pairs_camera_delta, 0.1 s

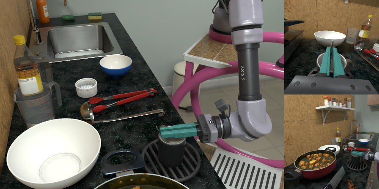R 64 107 772, -99 11 0, -6 -55 84, 7. Camera 640, 0 -83 -55

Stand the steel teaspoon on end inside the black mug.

position x=+0 y=+0 z=-1 rotation rx=+0.2 ry=+0.0 rz=+0.0 grip=+15
